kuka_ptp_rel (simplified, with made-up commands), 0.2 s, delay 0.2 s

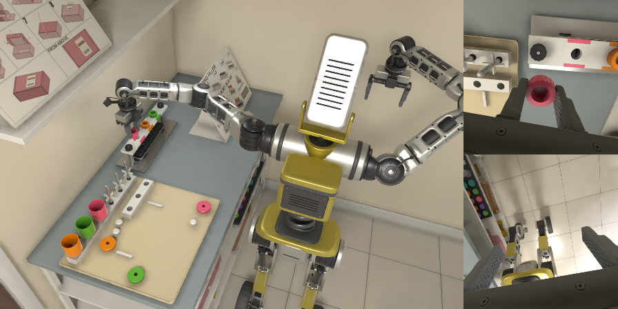R joints 145 40 -112 101 -48 98 -124, 366 -171 415, 0 0 -100, 0 -100 0, 110. L joints 84 55 82 66 -82 -100 -37, 77 731 204, 0 0 -100, 99 -11 0, 36. Torso joints 423. Base. Camera -914 -35 1250, 68 23 -70, 34 -94 2

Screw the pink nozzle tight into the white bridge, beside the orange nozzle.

L: PTP_REL {A1 -0.72, A2 1.20, A3 1.96, A4 -6.90, A5 0.63, A6 2.50, A7 14.92}
L: GRIP(0.0)
